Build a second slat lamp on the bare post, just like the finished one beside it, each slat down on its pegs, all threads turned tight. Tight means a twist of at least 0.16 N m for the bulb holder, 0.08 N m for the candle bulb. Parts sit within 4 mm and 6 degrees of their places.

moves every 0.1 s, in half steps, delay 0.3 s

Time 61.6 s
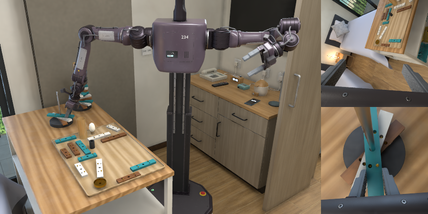C524 R348729712458591506515500599029e398593703 L597610589414551490539576551110e658594670

hold
hold
hold
hold
R501496502
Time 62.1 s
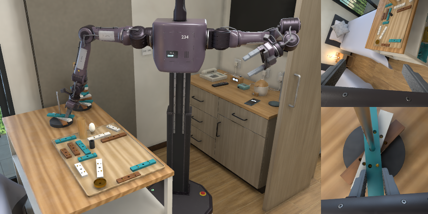C524 R348729712458590506515500599029e398593702 L597610589414551490539576551110e658594670

R507486502
R517474501e509468522
R530458497500496500500e512452525
R543446491500492500500e519438534
R558440477500488500500
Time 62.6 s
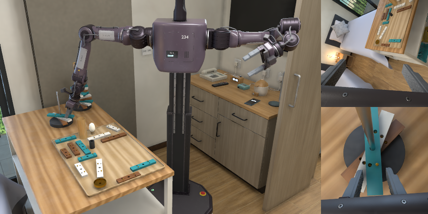C524 R349728712458591506515500599044e398592704 L597610589414551490539576551110e658594670

R571444467500484500500
R580454460500480500500
R585466456498478501500
R586484454498478501500
R587502451500478500500e497500499
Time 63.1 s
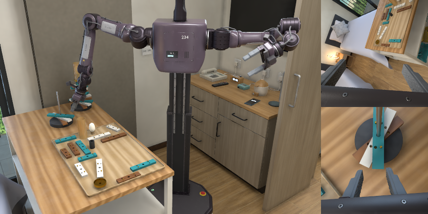C524 R362714707458591503506500600044e404576713 L597610589414551490539576551110e658594670

R588518453500476500500e487518492
R586526454499476498500
R585532456499476498500
R585536456500474500500e469558447
R587536456500474500500e471570442
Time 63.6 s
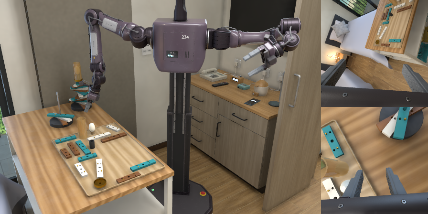C524 R386711693458590493484500599044e405573713 L598610589414550490539576551110e658594670

R587534456500476500500e477576442
R587530456498478501500
R589530457498480501500
R585528458500480500500
R580526460500482500500
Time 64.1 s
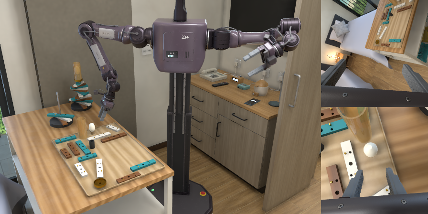C524 R410721680461591484461500592044e398590700 L598611589414551490539576552110e658594670

R567526466499486498500
R555526474499490498500
R536522482
R520518491
R508510498
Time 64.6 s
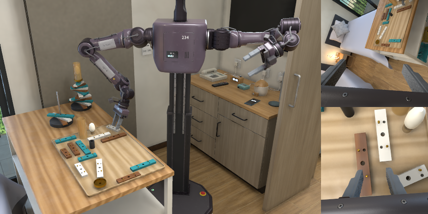C524 R433729669465591477445500584044e398612689 L598610589414551490539576551110e658594670

hold
hold
hold
R499500503
R497500503
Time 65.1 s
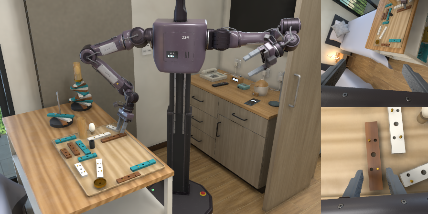C524 R438733666465591476444500583044e399619685 L598610589414550490539576551110e658594670

hold
hold
R499500503
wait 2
R501508502
R501518502
R502524499
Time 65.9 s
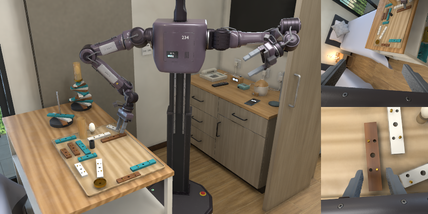C524 R438733666465591476444500583044e399618685 L598610589414550490539576551110e658594670

R502528499e510520484
R501524502
R501516502
R499508504
hold
